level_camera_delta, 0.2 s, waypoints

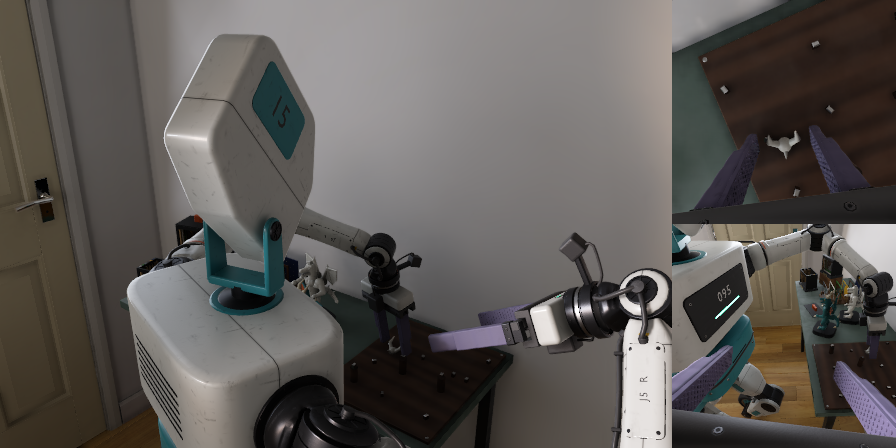R 182 461 739, -70 48 53, 67 18 72, 128. L 132 775 1190, 17 98 12, 60 0 -80, 64. Camera 1533, 0 37 93, 100 1 0

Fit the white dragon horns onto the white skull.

L500500501
